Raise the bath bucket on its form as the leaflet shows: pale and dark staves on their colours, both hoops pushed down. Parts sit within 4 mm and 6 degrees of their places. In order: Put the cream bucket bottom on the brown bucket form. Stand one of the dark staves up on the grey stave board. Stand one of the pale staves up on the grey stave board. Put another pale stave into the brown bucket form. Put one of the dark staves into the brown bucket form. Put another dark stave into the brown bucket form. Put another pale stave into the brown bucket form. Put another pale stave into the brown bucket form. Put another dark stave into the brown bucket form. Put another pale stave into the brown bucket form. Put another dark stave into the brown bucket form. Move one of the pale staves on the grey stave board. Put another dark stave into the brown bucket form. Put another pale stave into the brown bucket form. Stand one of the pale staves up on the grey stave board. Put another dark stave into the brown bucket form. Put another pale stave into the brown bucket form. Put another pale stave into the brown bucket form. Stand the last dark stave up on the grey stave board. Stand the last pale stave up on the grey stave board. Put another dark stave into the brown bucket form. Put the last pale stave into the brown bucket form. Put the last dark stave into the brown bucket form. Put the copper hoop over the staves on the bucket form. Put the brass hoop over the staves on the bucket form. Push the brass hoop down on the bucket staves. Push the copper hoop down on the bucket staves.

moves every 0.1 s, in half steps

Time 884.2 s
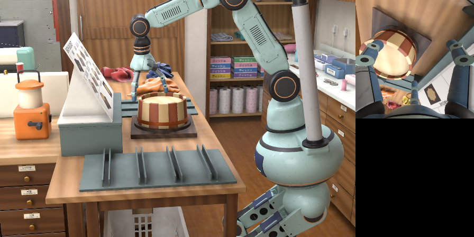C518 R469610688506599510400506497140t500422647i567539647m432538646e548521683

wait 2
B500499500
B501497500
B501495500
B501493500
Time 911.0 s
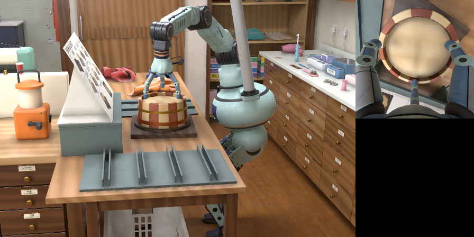C518 R484618718500599512502512401137t500419646i564537648m436537648e522551788

R500472500t500500501
R500480502t500504502i495497502m505497502
R500488500t500503501i501500500m499500500
R500494500
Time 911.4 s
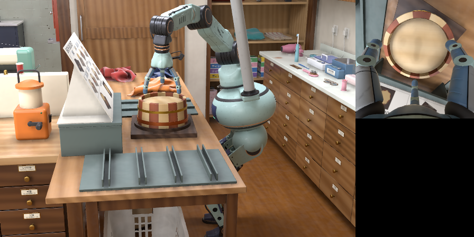C518 R484613718500599512502512401139t500420647i566538648m434538648e523550788

Ri503502499
hold
hold
R499502525494498499500t500502501i497498501m502499501
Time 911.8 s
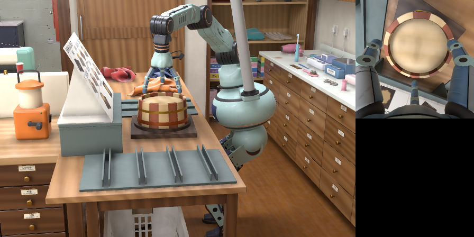C518 R484613718500599512503512401142t500420647i569540647m431540647e523550788

R498506553488498500500t500509503i488493504m512493504
R498504586482500500500t500503501i496497502m504498502
R498508602477500498500t500510502i487492503m513493503
R499510608477500498500t500517502i478487503m522488503
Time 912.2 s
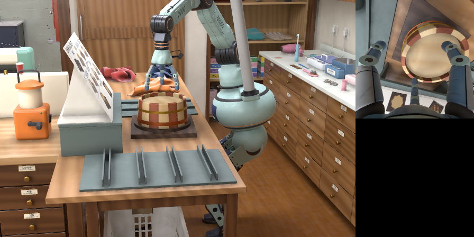C518 R483615737500600497503497400120t500429650i558533651m442534651e524531808

R499512600479500498500t500518502i476487502m524486502
R499514569485500499500t500489496i514509495m486508495
R501516536494500499500
R500516512
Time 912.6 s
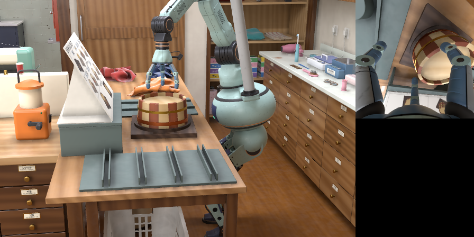C518 R483618749500599488503488401130t500425647i562536648m438536649e527521823

R500512502t500494499i509505497
hold
Rt500499500
hold
